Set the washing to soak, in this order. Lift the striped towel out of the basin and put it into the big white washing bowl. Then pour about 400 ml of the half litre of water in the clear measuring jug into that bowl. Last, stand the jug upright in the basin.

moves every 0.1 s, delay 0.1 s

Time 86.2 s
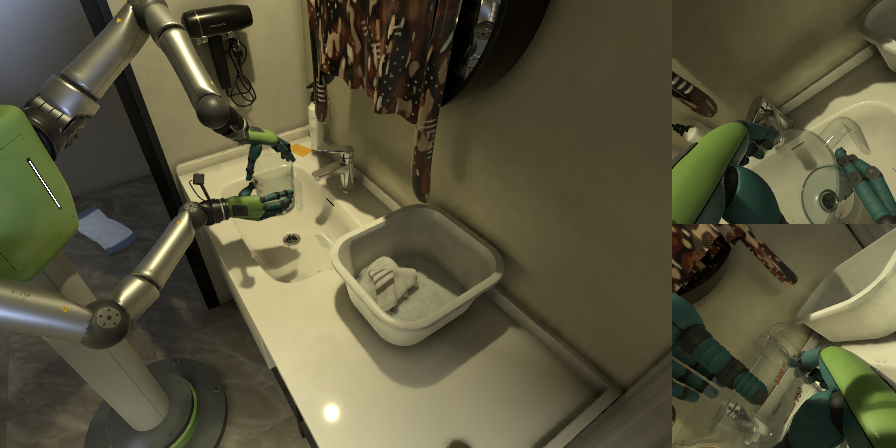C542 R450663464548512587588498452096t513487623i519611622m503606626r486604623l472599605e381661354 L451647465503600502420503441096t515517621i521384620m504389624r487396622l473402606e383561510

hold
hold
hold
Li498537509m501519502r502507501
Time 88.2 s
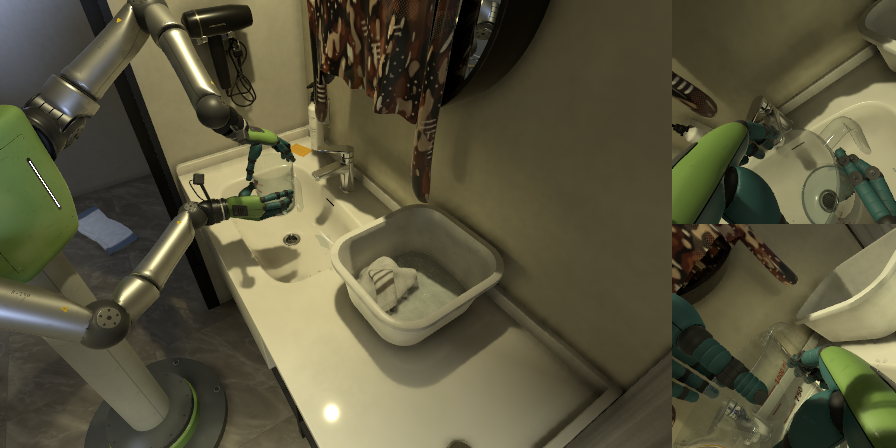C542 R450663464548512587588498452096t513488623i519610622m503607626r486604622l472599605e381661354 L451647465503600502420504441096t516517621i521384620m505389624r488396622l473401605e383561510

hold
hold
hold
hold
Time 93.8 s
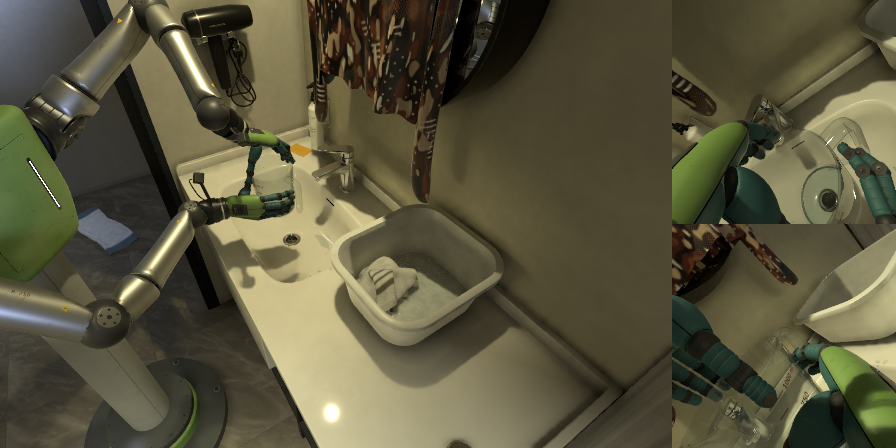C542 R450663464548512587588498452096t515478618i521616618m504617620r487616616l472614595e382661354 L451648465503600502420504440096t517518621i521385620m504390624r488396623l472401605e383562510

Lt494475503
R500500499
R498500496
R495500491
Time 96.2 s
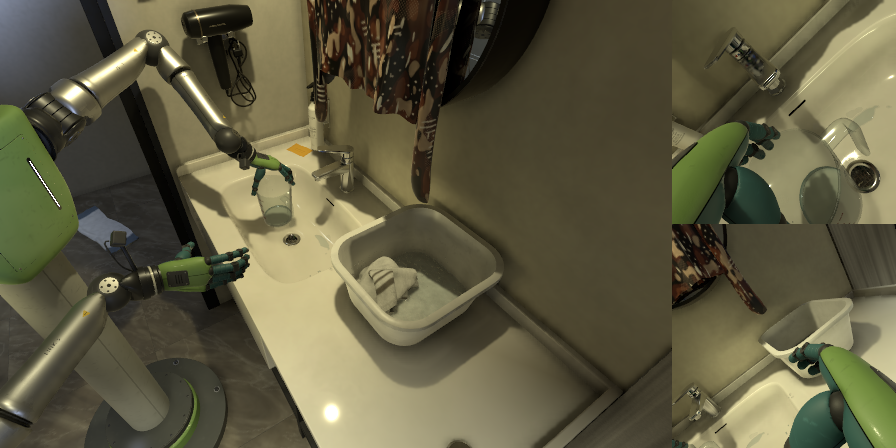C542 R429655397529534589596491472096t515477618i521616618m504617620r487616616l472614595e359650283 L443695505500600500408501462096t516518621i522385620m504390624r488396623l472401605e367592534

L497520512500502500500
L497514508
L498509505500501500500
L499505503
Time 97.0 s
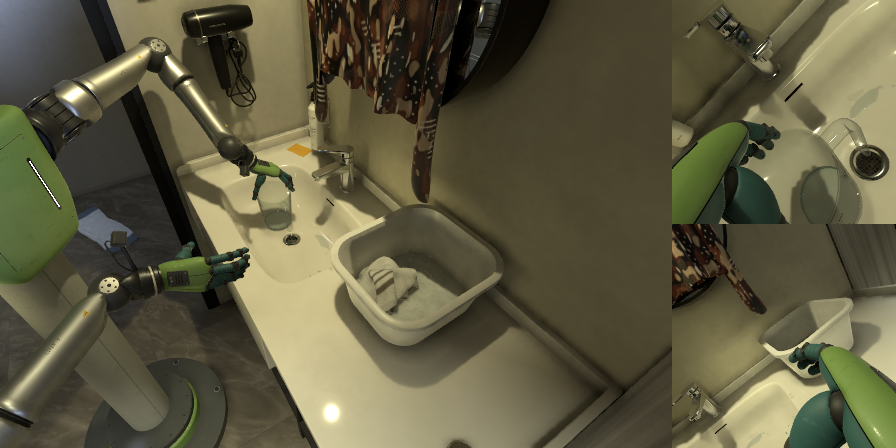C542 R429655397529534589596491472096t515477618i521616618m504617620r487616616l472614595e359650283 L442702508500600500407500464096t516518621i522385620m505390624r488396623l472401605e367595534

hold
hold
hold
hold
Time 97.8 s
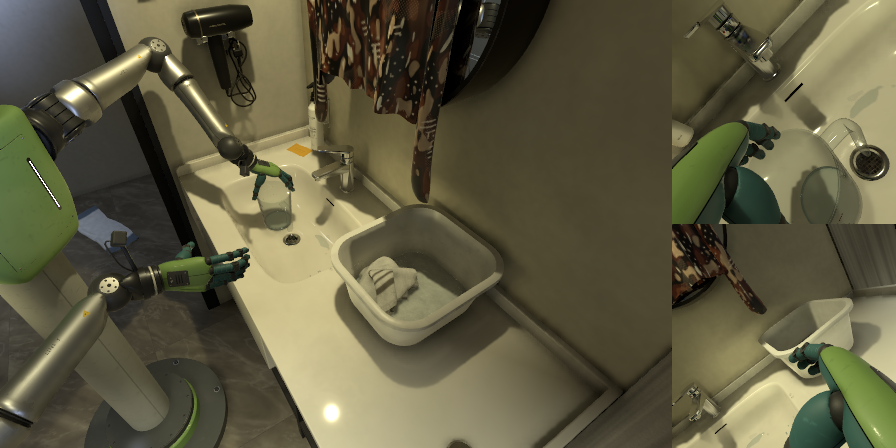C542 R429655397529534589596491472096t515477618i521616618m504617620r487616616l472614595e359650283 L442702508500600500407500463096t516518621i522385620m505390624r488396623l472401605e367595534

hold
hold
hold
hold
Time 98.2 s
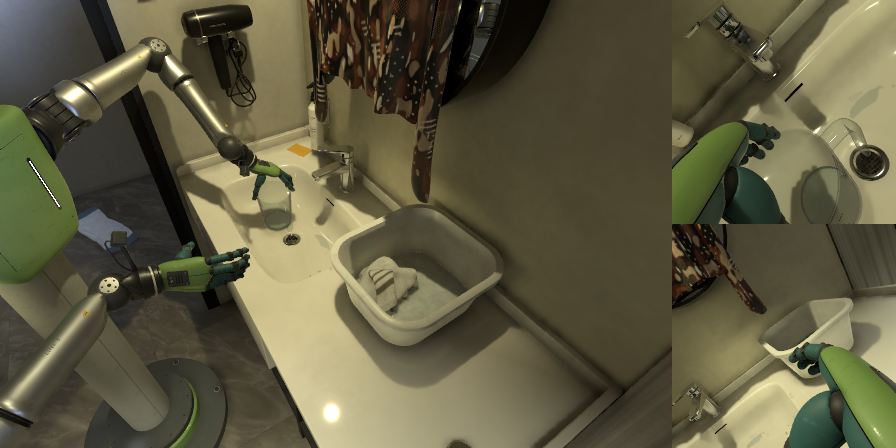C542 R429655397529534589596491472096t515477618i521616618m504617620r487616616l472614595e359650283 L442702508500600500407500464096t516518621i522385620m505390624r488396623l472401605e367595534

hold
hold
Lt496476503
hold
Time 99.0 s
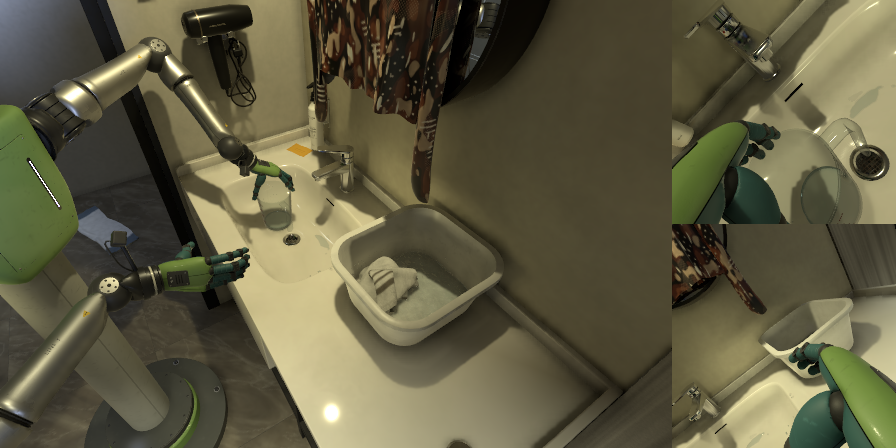C542 R429655397529534589596491472096t515477618i521616618m504617620r487616616l472614595e359650283 L442702508500600500407500464096t516518621i522385620m505390624r488396623l472401605e367595534

hold
hold
hold
hold
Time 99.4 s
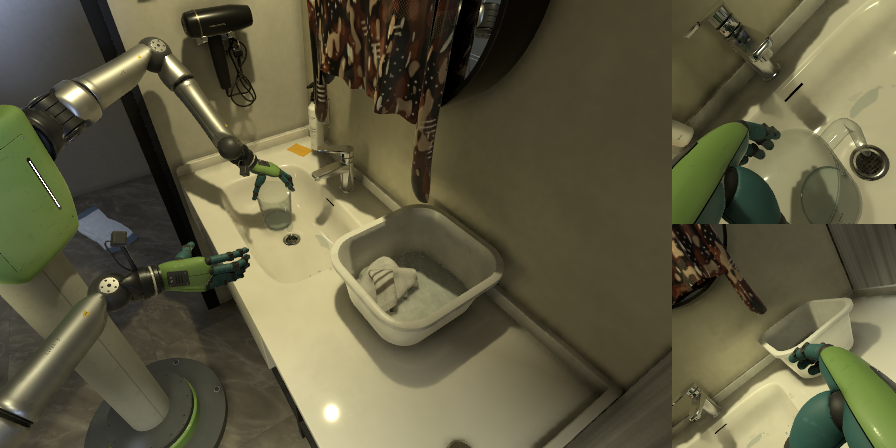C542 R429655397529534589596491472096t515477618i521616618m504617620r487616616l472614595e359650283 L442702508500600500407500464096t516518621i522385620m505390624r488396623l472401605e367595534

hold
hold
hold
hold
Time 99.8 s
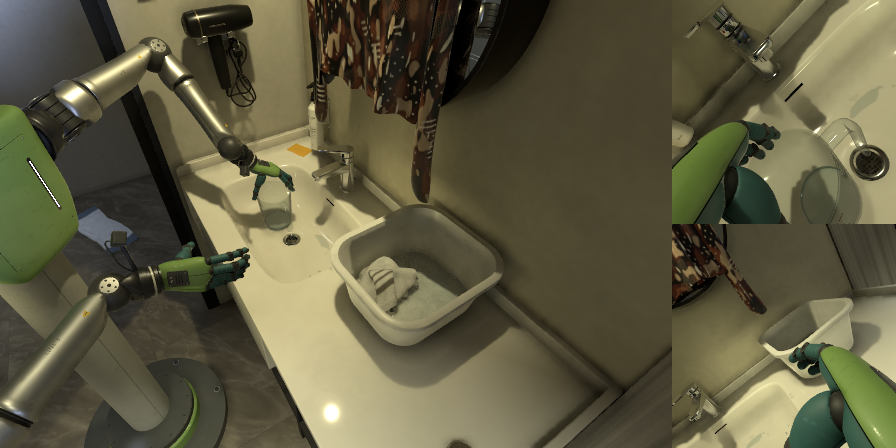C542 R429655397529534589596491472096t515477618i521616618m504617620r487616616l472614595e359650283 L442702508500600500407500464096t516518621i522385620m505390624r488396623l472401605e367595534

hold
hold
hold
hold
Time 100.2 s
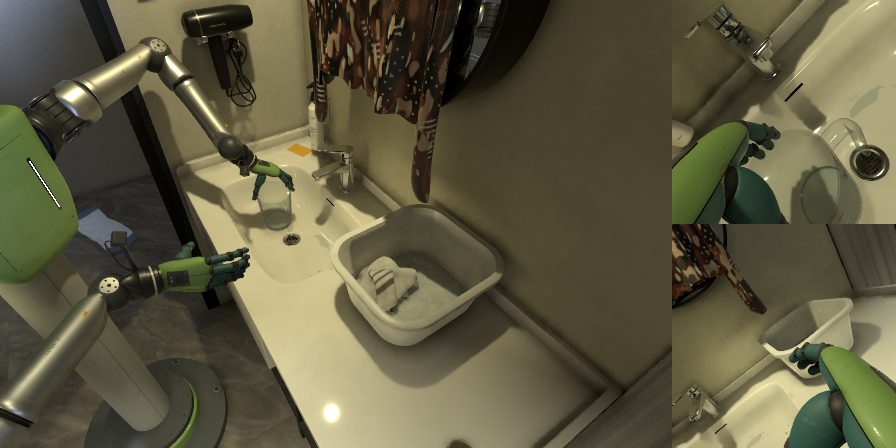C542 R429655397529534589596491472096t515477618i521616618m504617620r487616616l472614595e359650283 L442702508500600500407500464096t516518621i522385620m505390624r488396623l472401605e367595534

hold
hold
hold
hold
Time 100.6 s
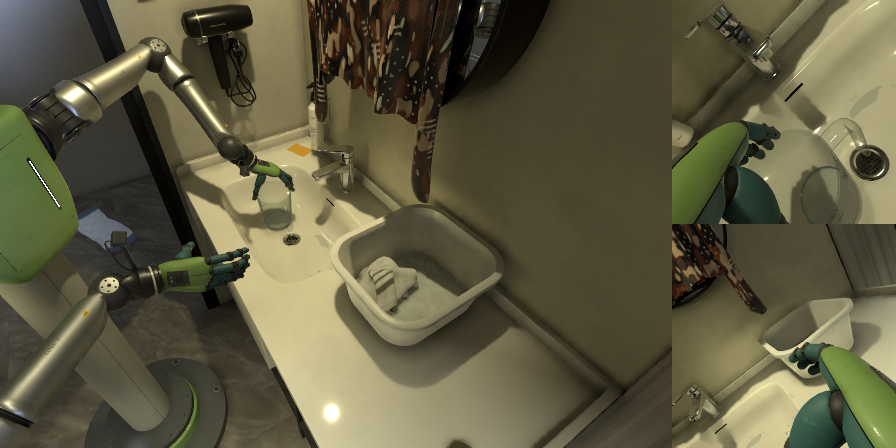C542 R429655397529534589596491472096t515477618i521616618m504617620r487616616l472614595e359650283 L442702508500600500407500464096t516518621i522385620m505390624r488396623l472401605e367595534

hold
hold
hold
hold
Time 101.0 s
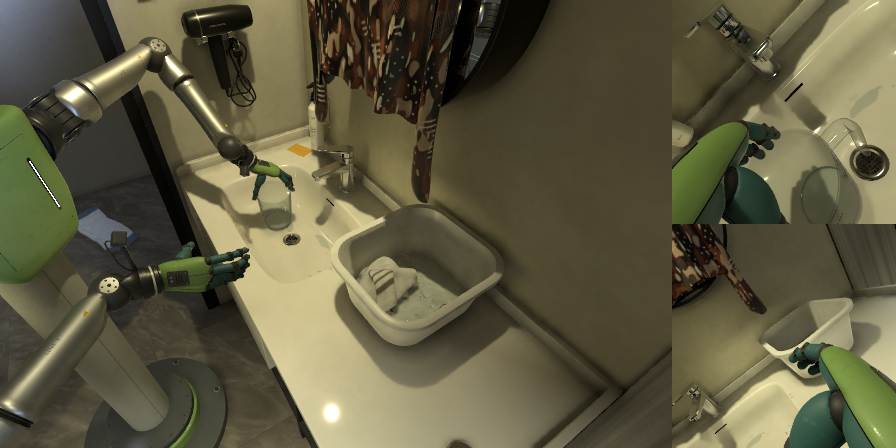C542 R429655397529534589596491472096t515477618i521616618m504617620r487616616l472614595e359650283 L442702508500600500407500464096t516518621i522385620m505390624r488396623l472401605e367595534

hold
hold
hold
hold
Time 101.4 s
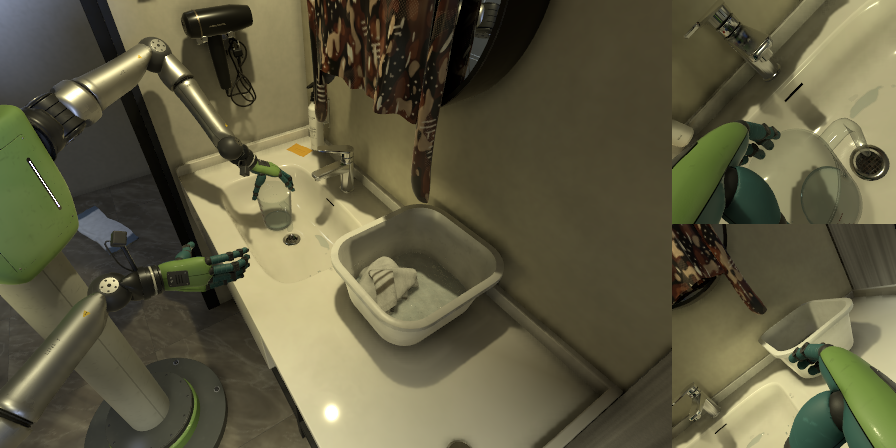C542 R429655397529534589596491472096t515477618i521616618m504617620r487616616l472614595e359650283 L442702508500600500407500464096t516518621i522385620m505390624r488396623l472401605e367595534

L500501500
L500503500
L500504500
L500504500
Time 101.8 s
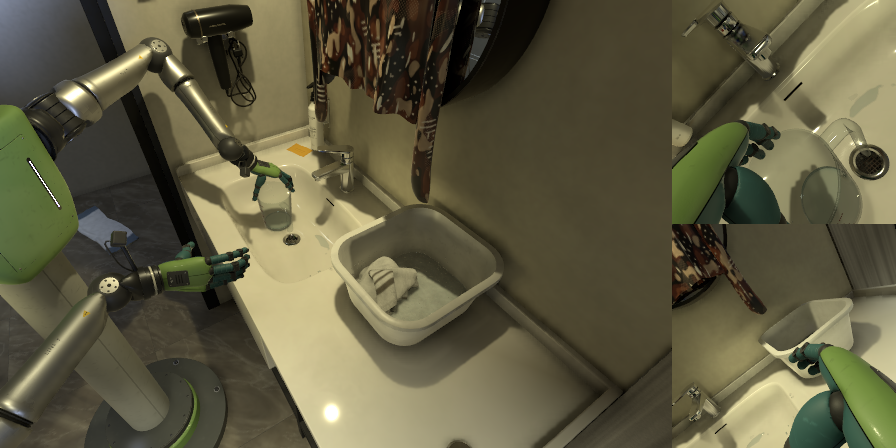C542 R429655397529534589596491472096t515477618i521616618m504617620r487616616l472614595e359650283 L442703508500600500407500463096t516518621i522385620m505390624r488396623l472401605e368596534

L500499500
hold
hold
hold
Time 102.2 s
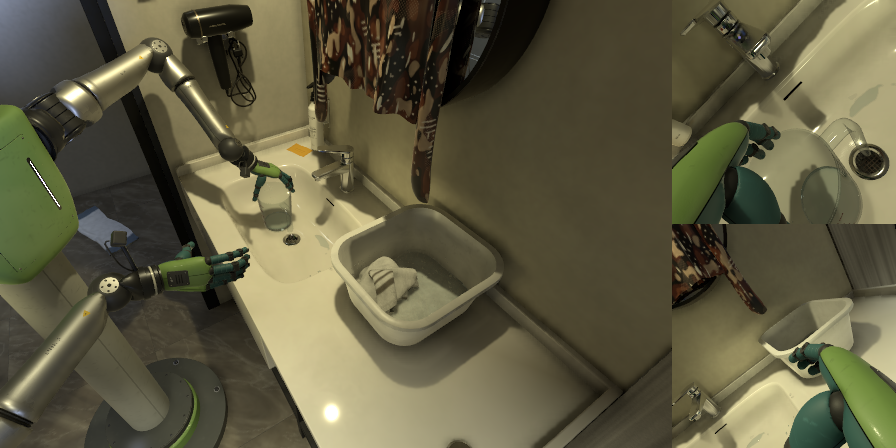C542 R429655397529534589596491472096t515477618i521616618m504617620r487616616l472614595e359650283 L442703508500600500407500463096t516518621i522385620m505390624r488396623l472401605e368596534

hold
hold
hold
hold
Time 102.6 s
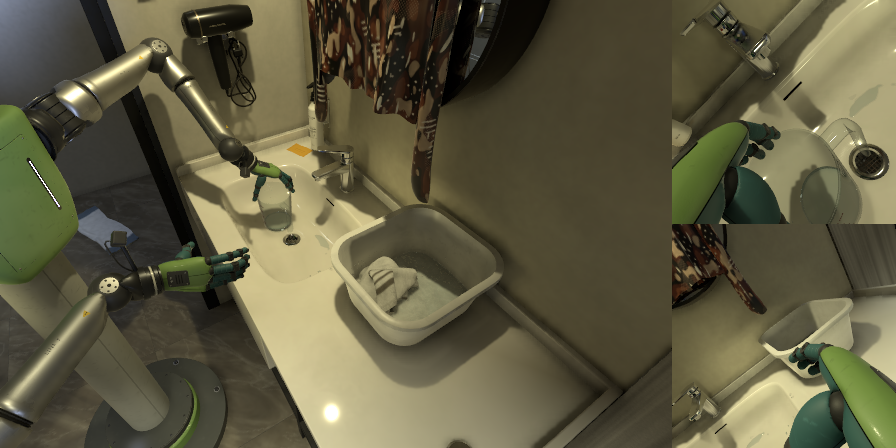C542 R429655397529534589596491472096t515477618i521616618m504617620r487616616l472614595e359650283 L442703508500600500407500463096t516518621i522385620m505390624r488396623l472401605e368596534

hold
hold
hold
hold
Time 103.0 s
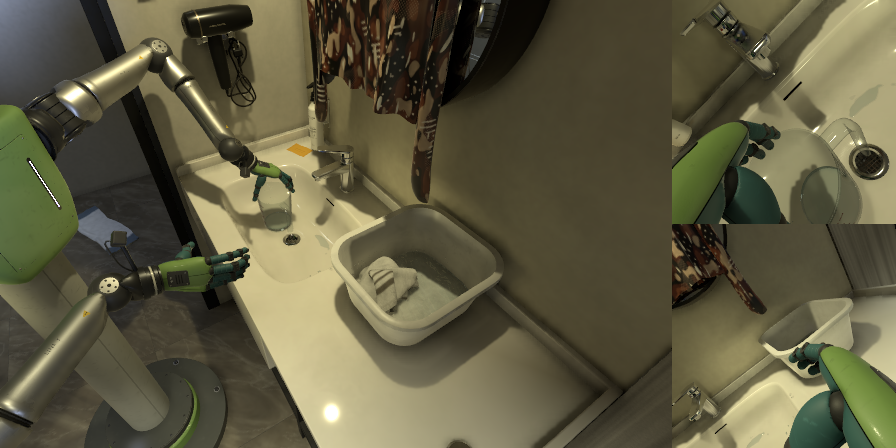C542 R429655397529534589596491472096t515477618i521616618m504617620r487616616l472614595e359650283 L442703508500600500407500463096t516518621i522385620m505390624r488396623l472401605e368596534

hold
hold
hold
hold
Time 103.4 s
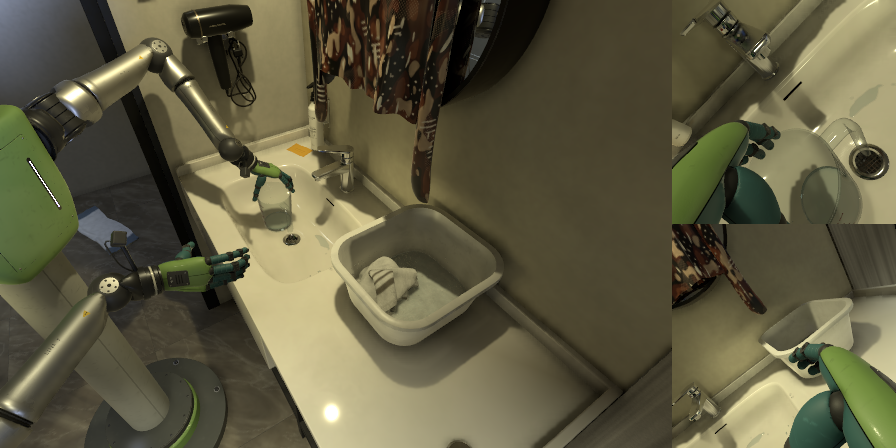C542 R429655397529534589596491472096t515477618i521616618m504617620r487616616l472614595e359650283 L442703508500600500407500463096t516518621i522385620m505390624r488396623l472401605e368596534

hold
hold
hold
hold
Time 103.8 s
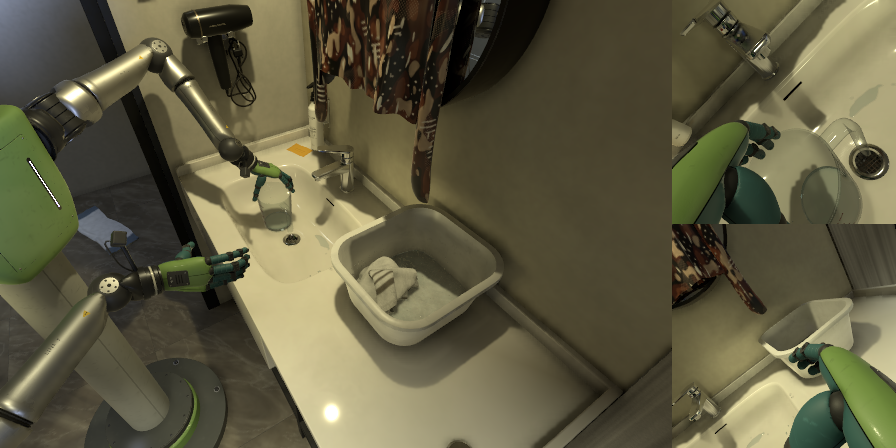C542 R429655397529534589596491472096t515477618i521616618m504617620r487616616l472614595e359650283 L442703508500600500407500463096t516518621i522385620m505390624r488396623l472401605e368596534

hold
hold
hold
hold
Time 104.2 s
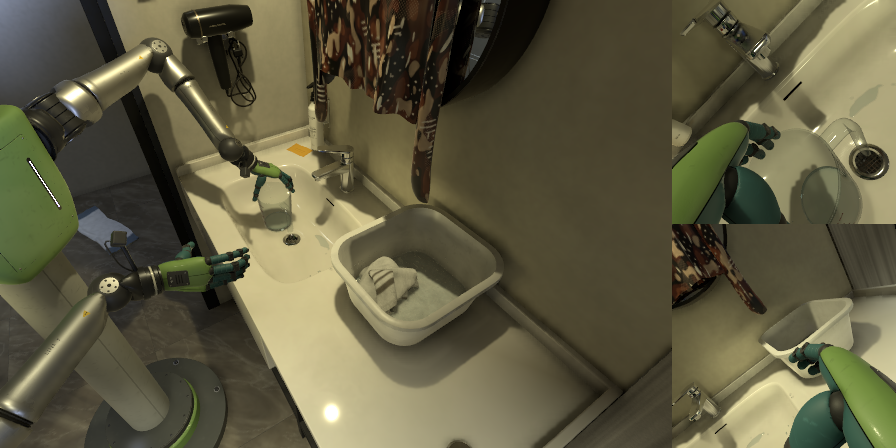C542 R429655397529534589596491472096t515477618i521616618m504617620r487616616l472614595e359650283 L442703508500600500407500463096t516518621i522385620m505390624r488396623l472401605e368596534

hold
hold
hold
hold
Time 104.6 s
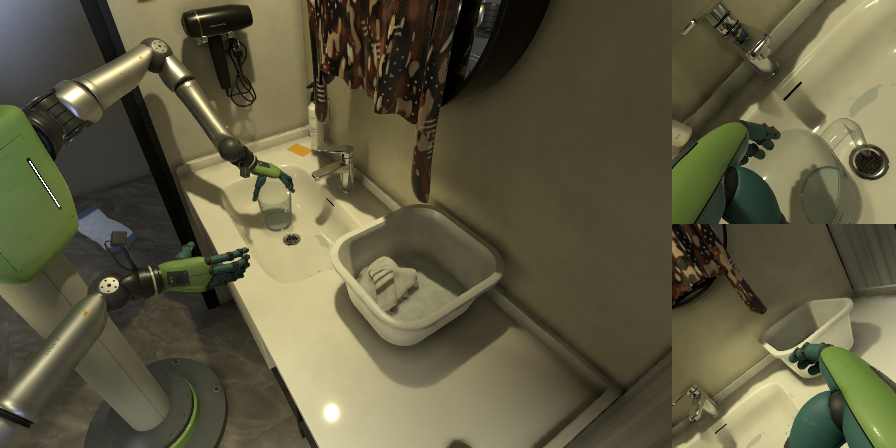C542 R429655397529534589596491472096t515477618i521616618m504617620r487616616l472614595e359650283 L442703508500600500407500463096t516518621i522385620m505390624r488396623l472401605e368596534

hold
hold
hold
hold
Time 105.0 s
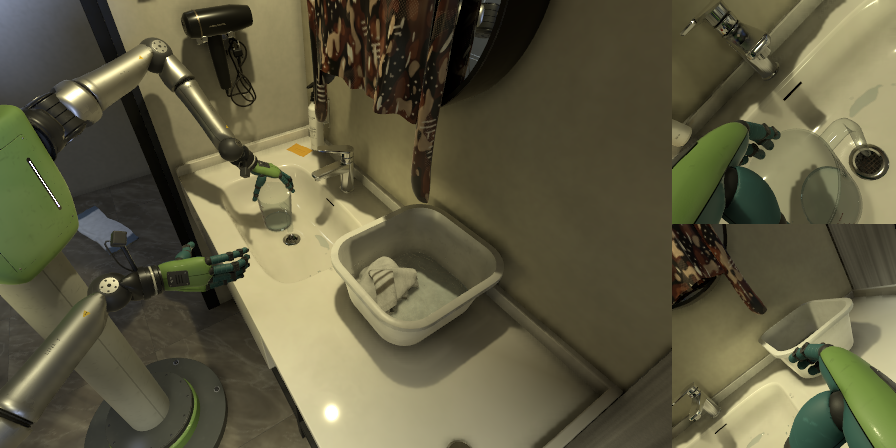C542 R429655397529534589596491472096t515477618i521616618m504617620r487616616l472614595e359650283 L442703508500600500407500463096t516518621i522385620m505390624r488396623l472401605e368596534

hold
hold
hold
hold
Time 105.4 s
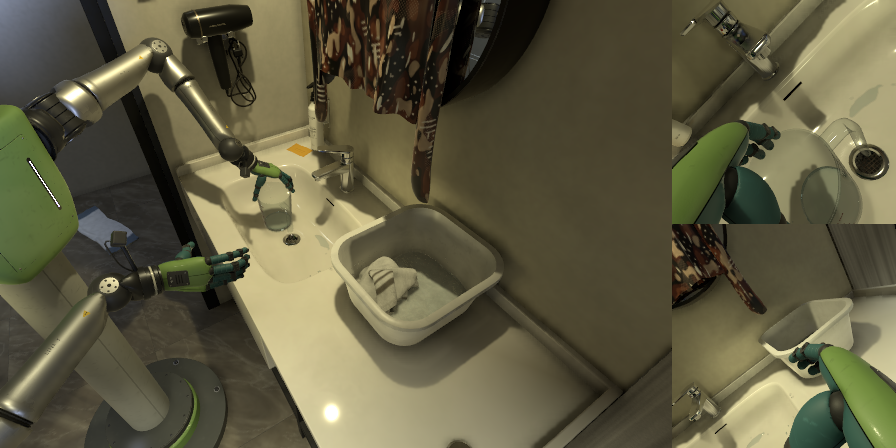C542 R429655397529534589596491472096t515477618i521616618m504617620r487616616l472614595e359650283 L442703508500600500407500463096t516518621i522385620m505390624r488396623l472401605e368596534

hold
hold
hold
hold
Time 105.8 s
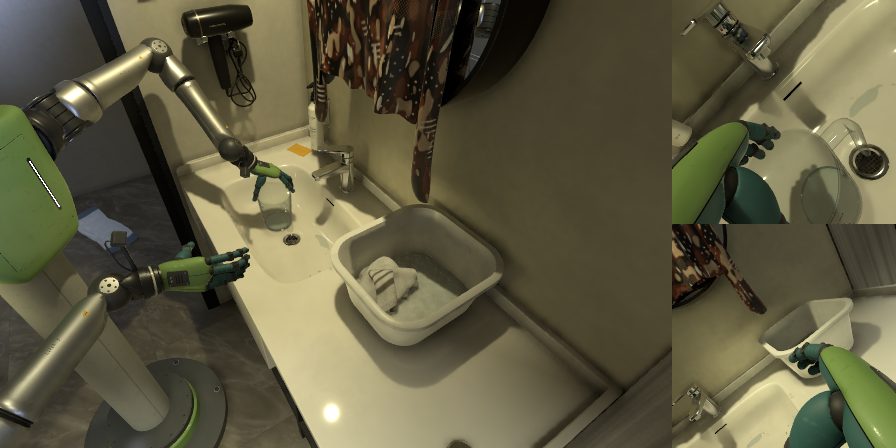C542 R429655397529534589596491472096t515477618i521616618m504617620r487616616l472614595e359650283 L442703508500600500407500463096t516518621i522385620m505390624r488396623l472401605e368596534

hold
hold
hold
hold
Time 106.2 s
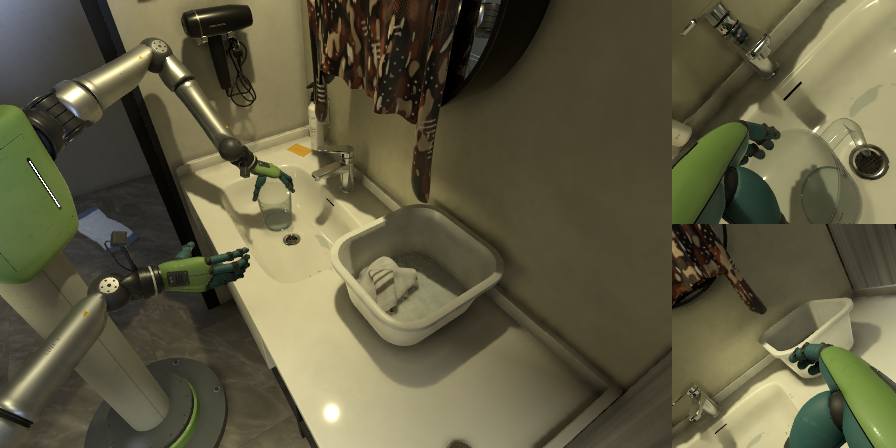C542 R429655397529534589596491472096t515477618i521616618m504617620r487616616l472614595e359650283 L442703508500600500407500463096t516518621i522385620m505390624r488396623l472401605e368596534

hold
hold
hold
hold
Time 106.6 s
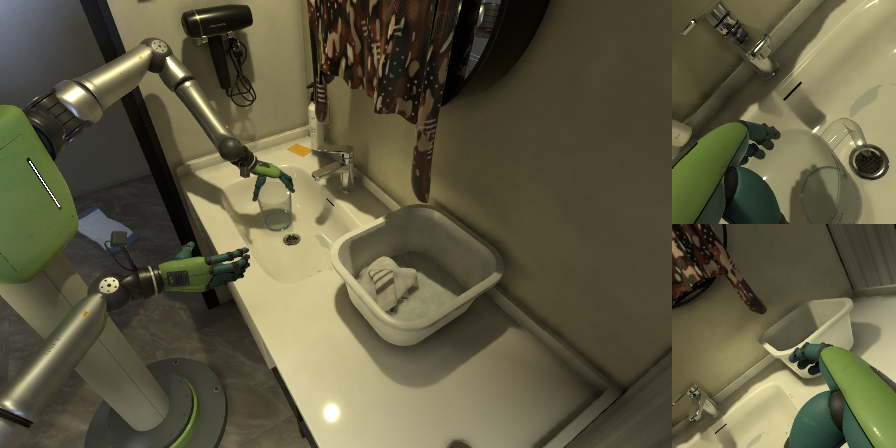C542 R429655397529534589596491472096t515477618i521616618m504617620r487616616l472614595e359650283 L442703508500600500407500463096t516518621i522385620m505390624r488396623l472401605e368596534

hold
hold
hold
hold
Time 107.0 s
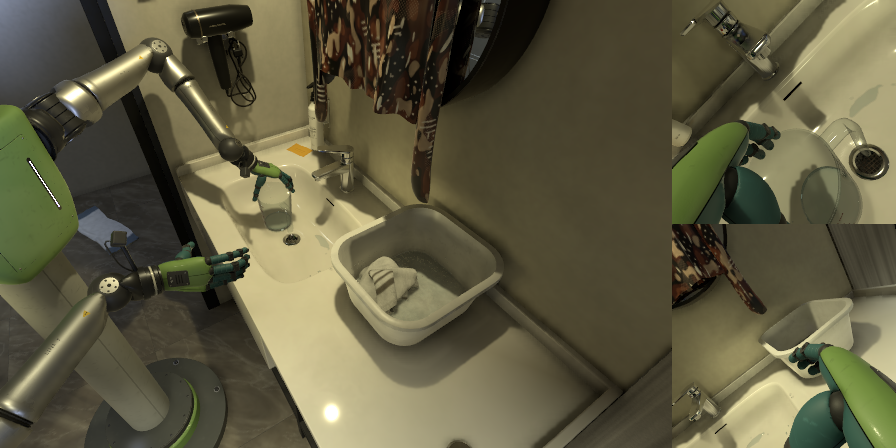C542 R429655397529534589596491472096t515477618i521616618m504617620r487616616l472614595e359650283 L442703508500600500407500463096t516518621i522385620m505390624r488396623l472401605e368596534

L500500500
L500502500
L500503500
L500499500
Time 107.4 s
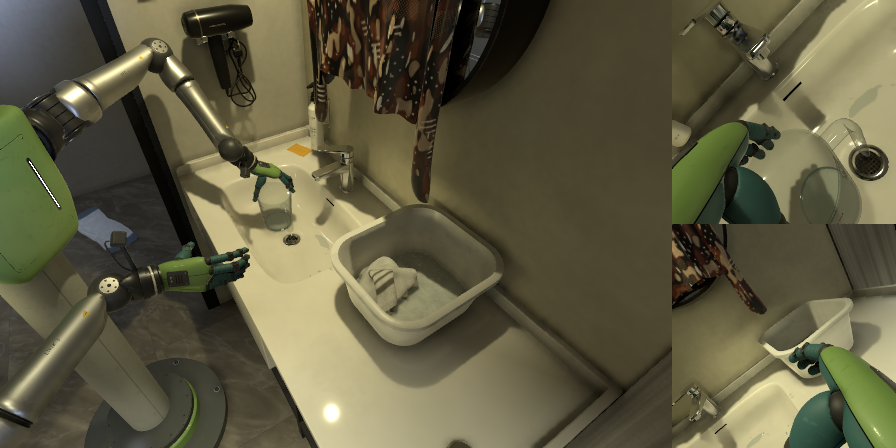C542 R429655397529534589596491472096t515477618i521616618m504617620r487616616l472614595e359650283 L443703508500600500407500464096t516518621i522385620m505390624r488396623l472401605e368596534

L499499501
hold
hold
hold
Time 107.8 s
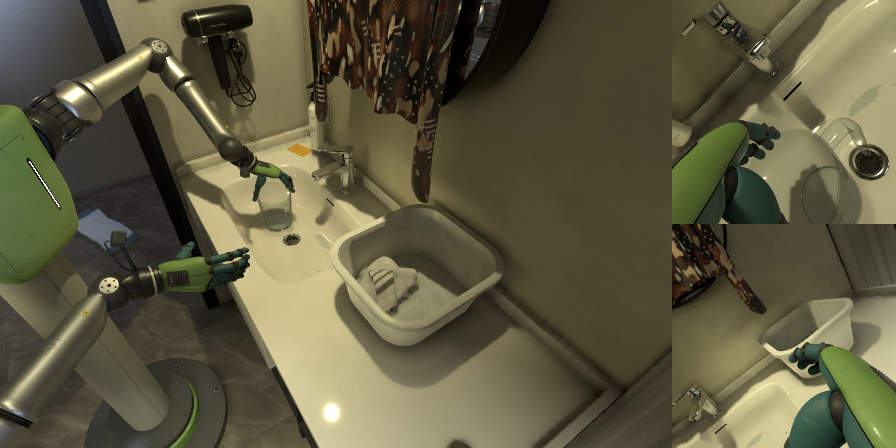C542 R429655397529534589596491472096t515477618i521616618m504617620r487616616l472614595e359650283 L442703508500600500407500464096t516518621i522385620m505390624r488396623l472401605e368596534

hold
hold
hold
hold
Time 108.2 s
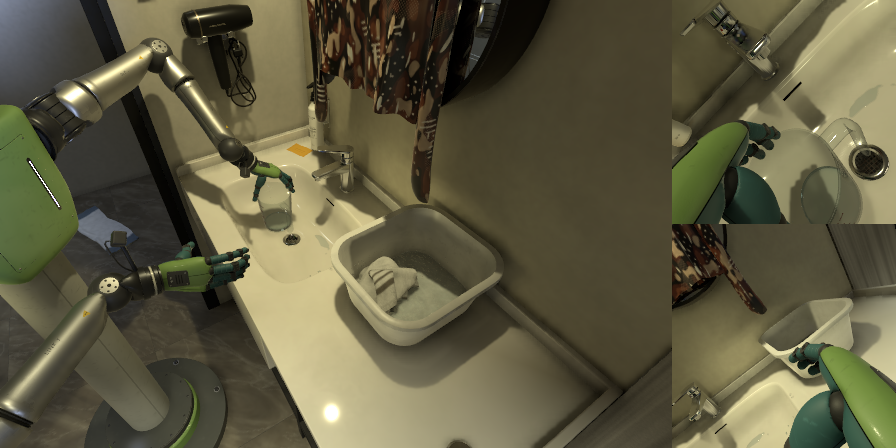C542 R429655397529534589596491472096t515477618i521616618m504617620r487616616l472614595e359650283 L442703508500600500407500464096t516518621i522385620m505390624r488396623l472401605e368596534

hold
hold
hold
Li498538509m501519503r501506501
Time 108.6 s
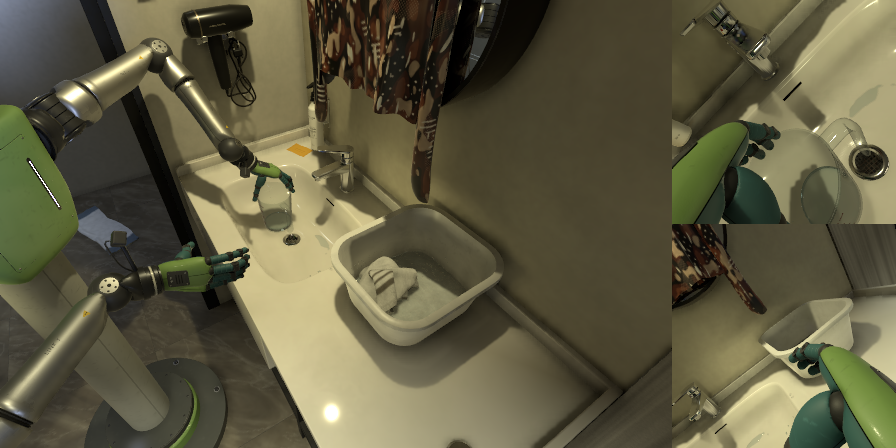C542 R429655397529534589596491472096t515477618i521616618m504617620r487616616l472614595e359650283 L442703508500600500407500464096t516518621i522385620m505390624r488396623l472401605e368596534

hold
hold
hold
hold
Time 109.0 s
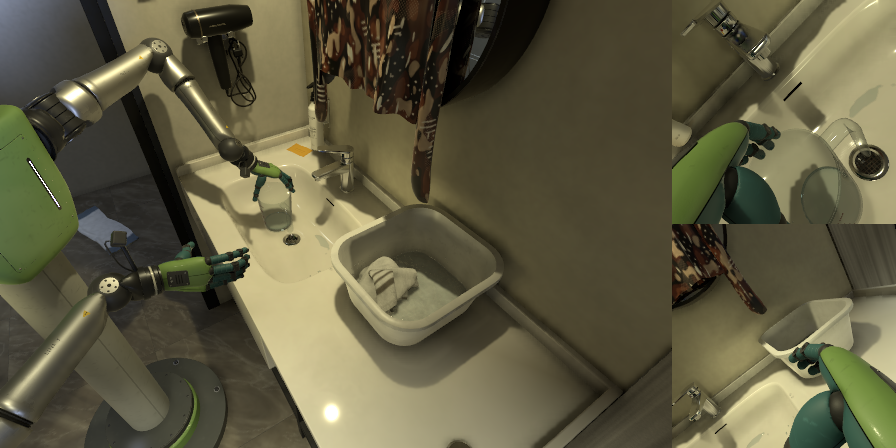C542 R429655397529534589596491472096t515477618i521616618m504617620r487616616l472614595e359650283 L443703508500600500407501464096t516518621i522385620m505390625r488396623l472401605e368596534

hold
Lt501481504i498528508m501515501r501504501
Lt498493502i499511505m500506501r500502500l500499500
Lt499500500i500499500m500499500r500499500
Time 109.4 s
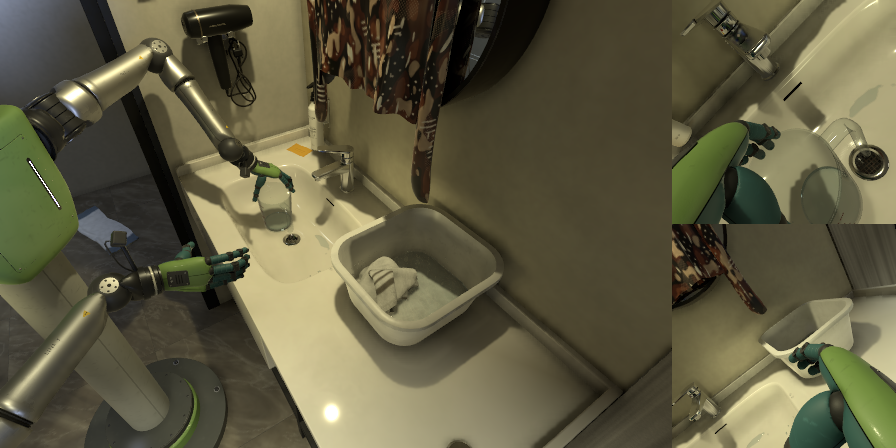C542 R429655397529534589596491472096t515477618i521616618m504617620r487616616l472614595e359650283 L442703508500600500407500464096t518519620i522383619m505390625r488396623l472400605e368596534

L500500500t498501499i500499499m500499499r500498499
Lt499500499i500499499m500498499r500498499l500498499
Lt499501499i500496497m500498498r500497498l500498499
Lt499504497i500493495m500495496r500494497l500496498
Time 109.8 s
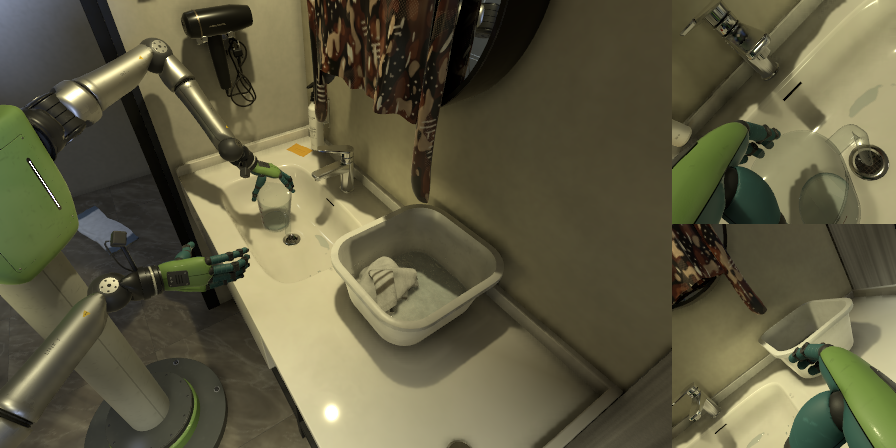C542 R429655397529534589596491472096t515477618i521616618m504617620r487616616l472614595e359650283 L442703508500600500407500464096t517521619i522384620m505387624r488394621l472398604e368596534

Lt499506496i499496495m500491493r500489493l500489492
Lt500510493i499490491m499488490r500487492l499485488
Lt497509493i499490491m499489491r500487491l498483486
Lt500505495i500493494m499493494r500491494
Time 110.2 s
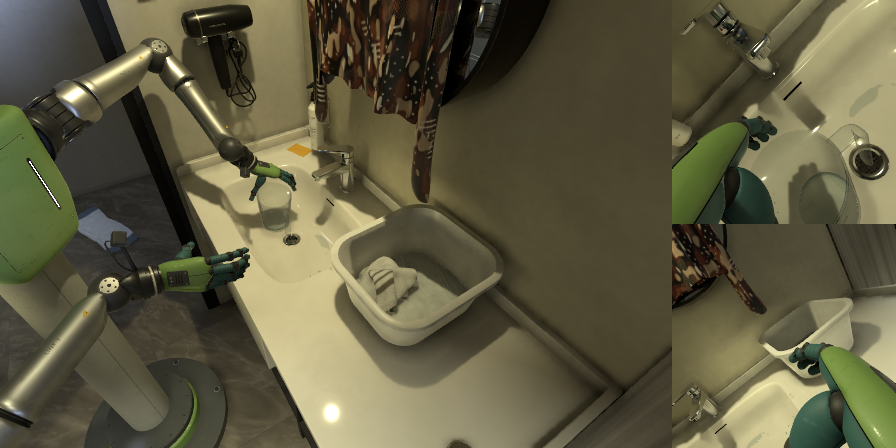C542 R429655397529534589596491472096t515477618i521616618m504617620r487616616l472614595e359650283 L442703508500600500407500463096t515531612i521374611m504375613r488379612l472385594e368596534

Lt500503496m500497497r500493494
Ll499496496
hold
hold
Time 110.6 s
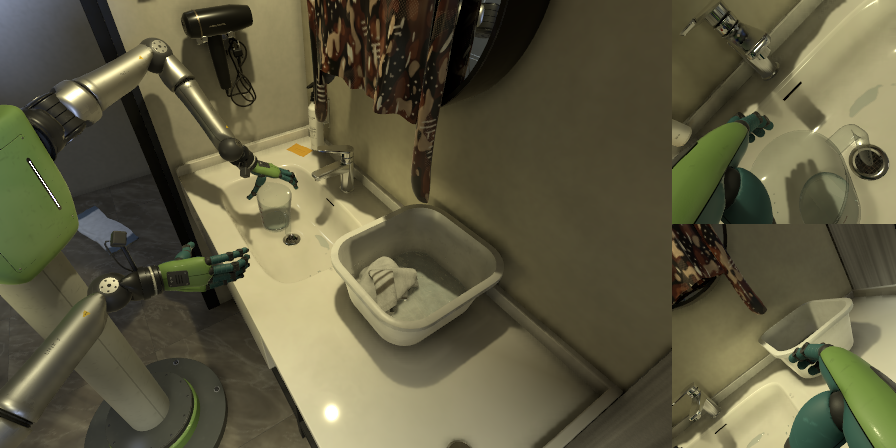C542 R429655397529534589596491472096t515477618i521616618m504617620r487616616l472614595e359650283 L442703508500600500407500463096t515534608i521372609m504372610r488372607l470377586e368596534

hold
hold
hold
hold
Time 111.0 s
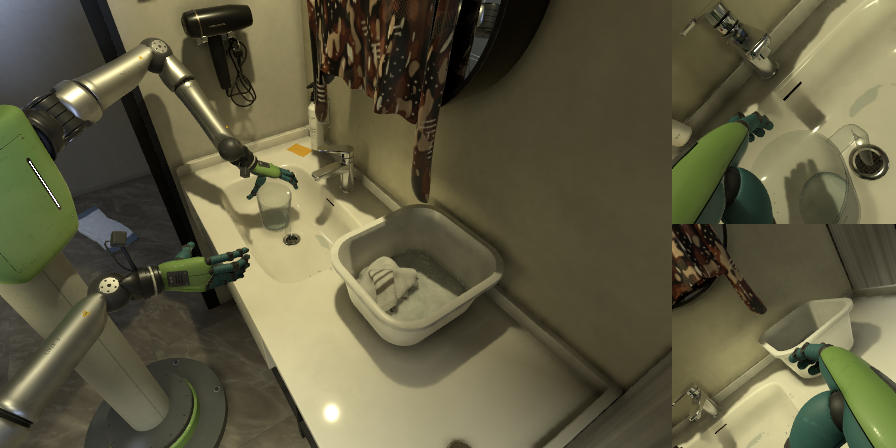C542 R429655397529534589596491472096t515477618i521616618m504617620r487616616l472614595e359650283 L442703508500600500407500463096t515534608i521372609m504372610r488372606l470377586e368596534

hold
hold
hold
hold
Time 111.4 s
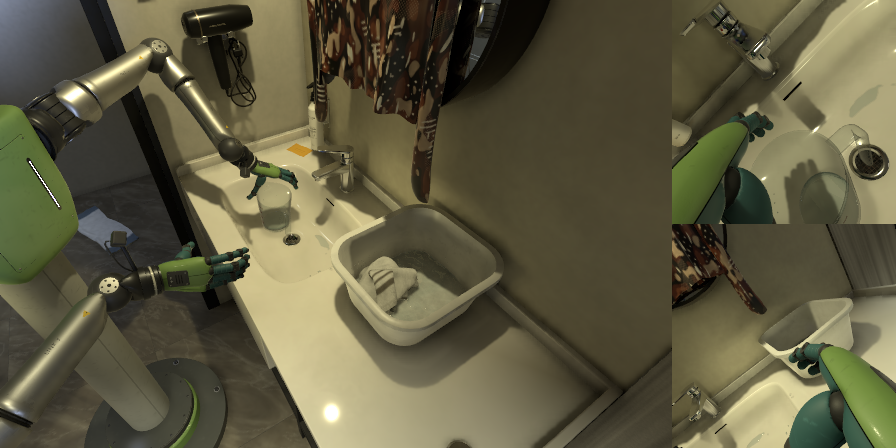C542 R429655397529534589596491472096t515477618i521616618m504617620r487616616l472614595e359650283 L442703508500600500407500464096t515534608i521372609m504372610r488372606l470377586e368596534

hold
hold
hold
hold
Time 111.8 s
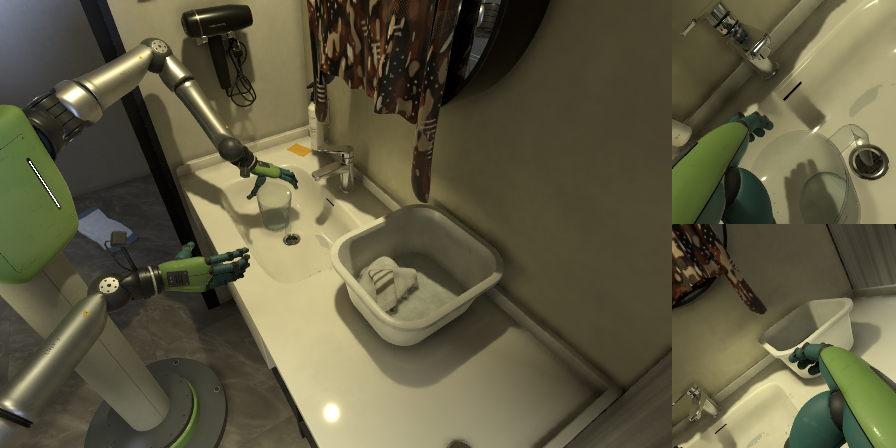C542 R429655397529534589596491472096t515477618i521616618m504617620r487616616l472614595e359650283 L442703508500600500407500464096t515534608i521372609m504372610r488372606l470377586e368596534

hold
hold
hold
hold
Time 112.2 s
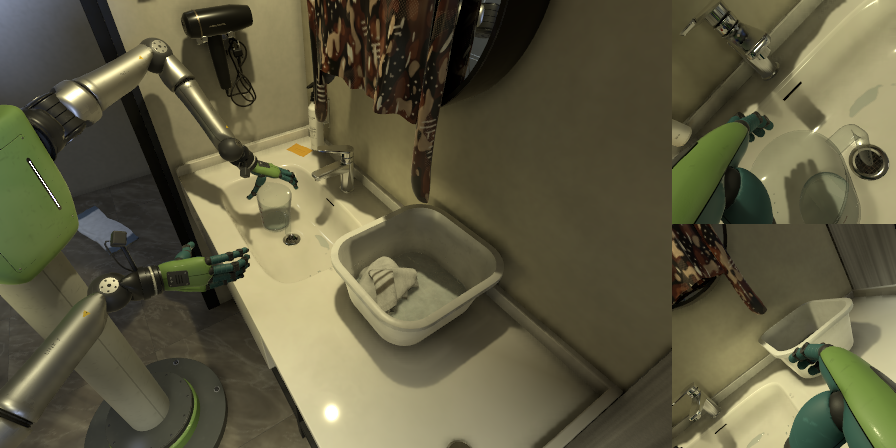C542 R429655397529534589596491472096t515477618i521616618m504617620r487616616l472614595e359650283 L442703508500600500407500464096t515534608i521372609m504372610r488372606l470377586e368596534

hold
hold
hold
hold
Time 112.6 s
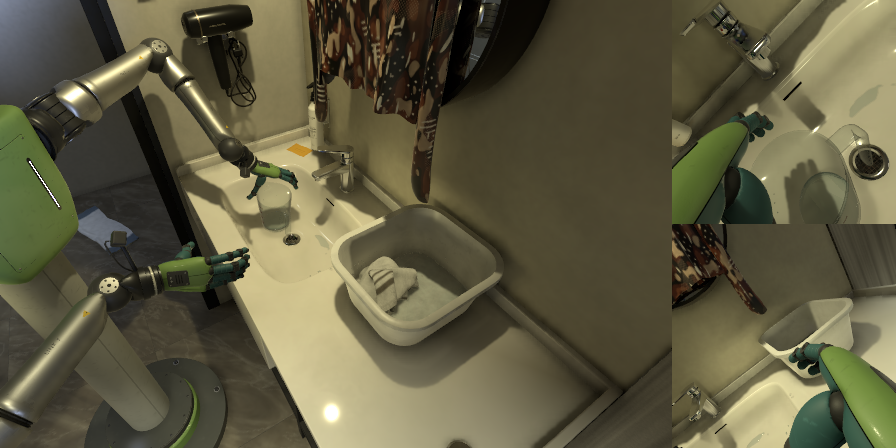C542 R429655397529534589596491472096t515477618i521616618m504617620r487616616l472614595e359650283 L442703508500600500407500464096t515534608i521372609m504372610r488372606l470377586e368596534

hold
hold
hold
hold
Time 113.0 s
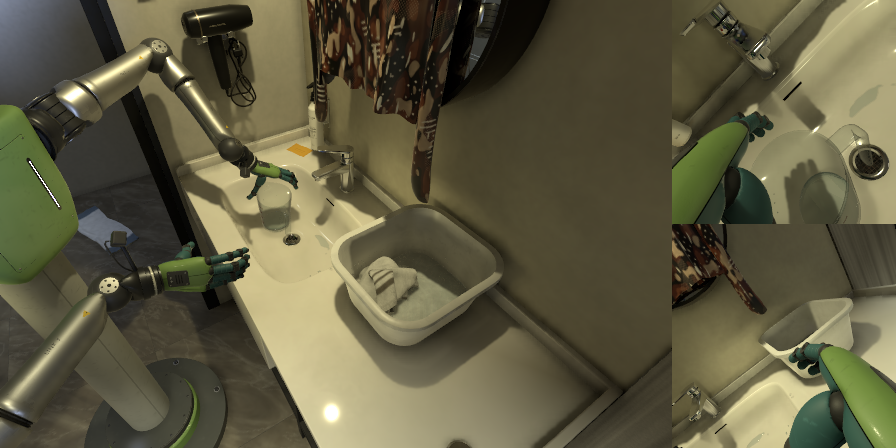C542 R429655397529534589596491472096t515477618i521616618m504617620r487616616l472614595e359650283 L442703508500600500407500463096t515534608i521372609m504372610r488372606l470377586e368596534

hold
hold
hold
hold
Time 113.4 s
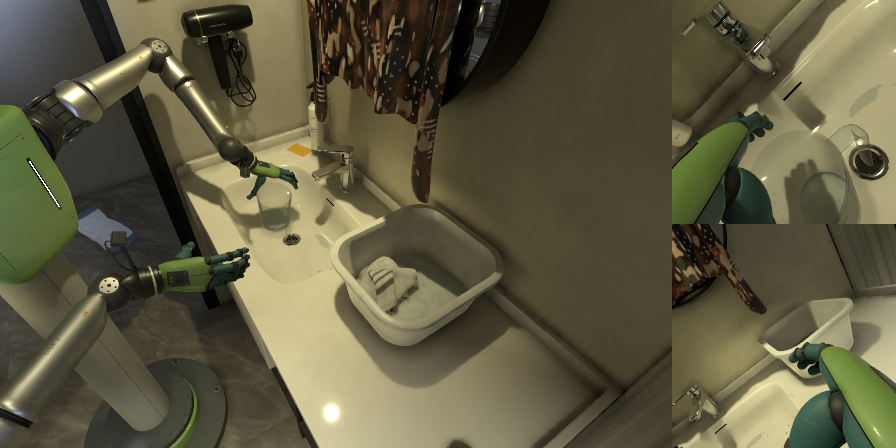C542 R429655397529534589596491472096t515477618i521616618m504617620r487616616l472614595e359650283 L442703508500600500407500463096t515534608i521372609m504372610r488372606l470377586e368596534

hold
hold
hold
hold
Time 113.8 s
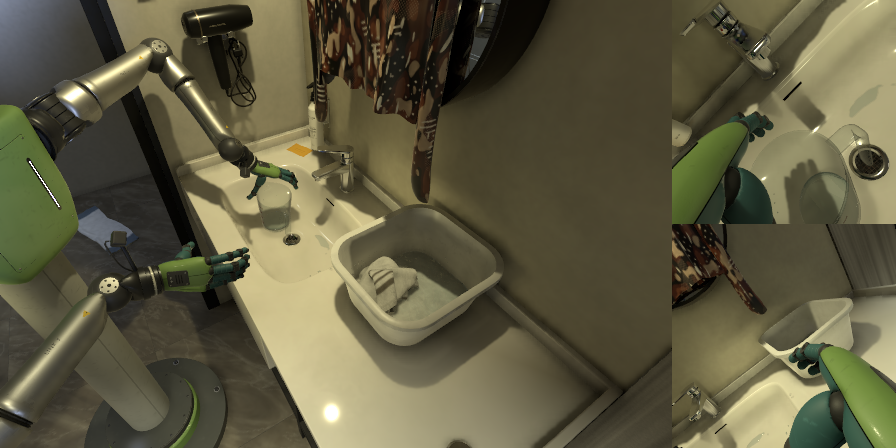C542 R429655397529534589596491472096t515477618i521616618m504617620r487616616l472614595e359650283 L442703508500600500407500463096t515534608i521372609m504372610r488372606l470377586e368596534

hold
hold
hold
hold
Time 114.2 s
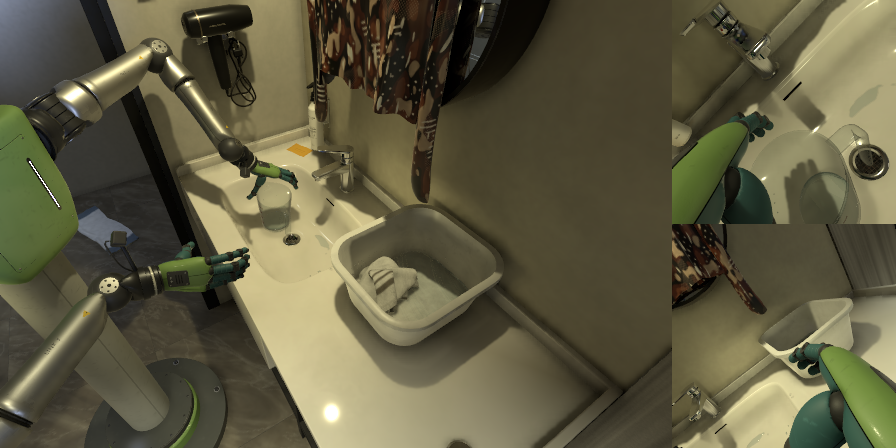C542 R429655397529534589596491472096t515477618i521616618m504617620r487616616l472614595e359650283 L442703508500600500407500464096t515534608i521372609m504372610r488372606l470377586e368596534

hold
hold
hold
hold
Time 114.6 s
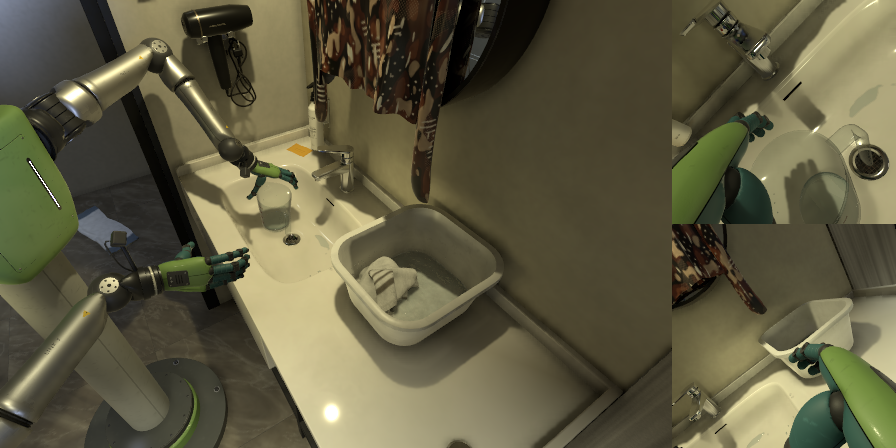C542 R429655397529534589596491472096t515477618i521616618m504617620r487616616l472614595e359650283 L442703508500600500407500464096t515534608i521372609m504372610r488372606l470377586e368596534

hold
hold
hold
hold
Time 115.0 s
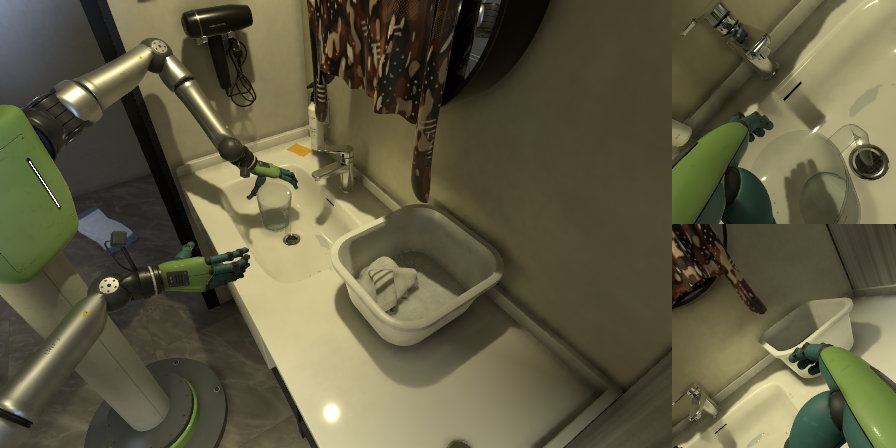C542 R429655397529534589596491472096t515477618i521616618m504617620r487616616l472614595e359650283 L442703508500600500407500464096t515534608i521372609m504372610r488372606l470377586e368596534

hold
hold
hold
hold
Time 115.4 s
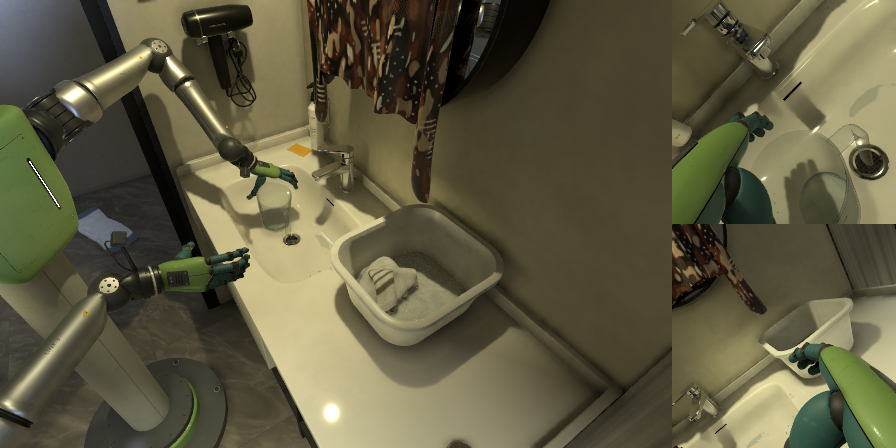C542 R429655397529534589596491472096t515477618i521616618m504617620r487616616l472614595e359650283 L442703508500600500407500464096t515534608i521372609m504372610r488372606l470377586e368596534

hold
hold
hold
hold
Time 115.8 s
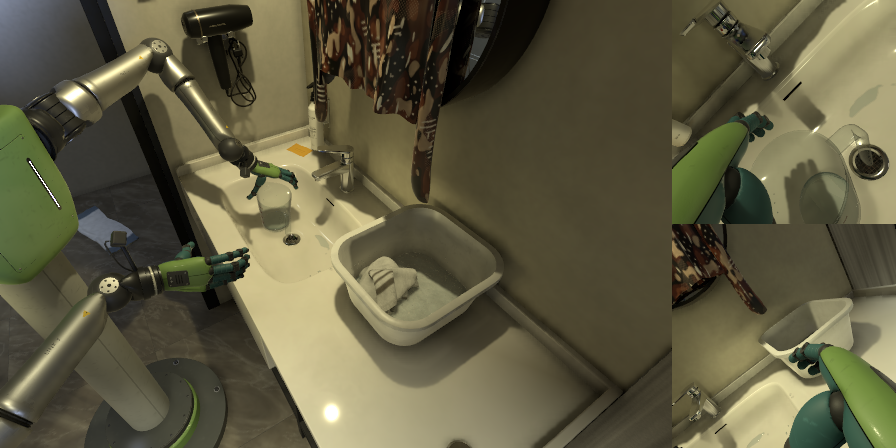C542 R429655397529534589596491472096t515477618i521616618m504617620r487616616l472614595e359650283 L442703508500600500407500464096t515534608i521372609m504372610r488372606l470377586e368596534

L500501499501500500500t500496504i500505504m500504503r500503503l501503504
L500503498503500501500t500490508i500511508m500509508r500509507l502508508
L499504497506500503500t500488508i500513509m500512509r500511509l501510510
L499505496507500504500t500491506i500513509m500512509r500512508l501510509
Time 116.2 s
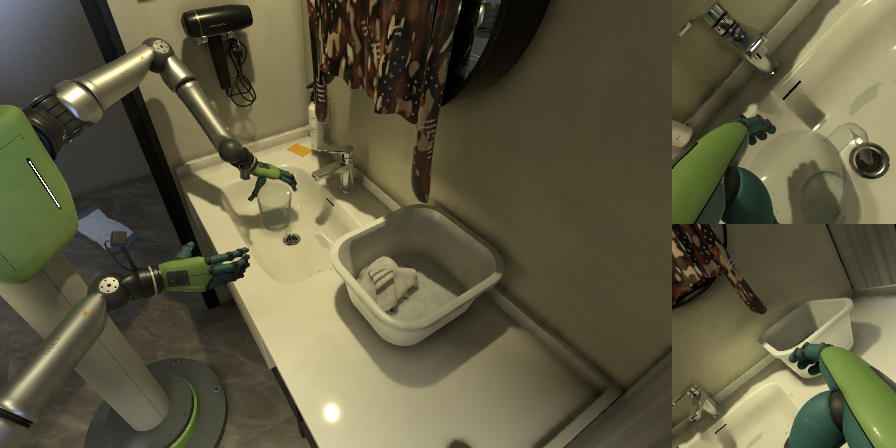C542 R429655397529534589596491472096t515477618i521616618m504617620r487616616l472614595e359650283 L442704508498600505407500463096t515526615i521382617m504380618r488380613l472385594e372595532

L500504497506500503500t500495503i500511507m500513507r500512508l500511508
L499503498504500503500t500505498i500499499m500513505r500512506l500510507e516493489
Lt500507495i500506502m500501500r500507503l500505503e511494492
Lt500492503i500513505m500500499
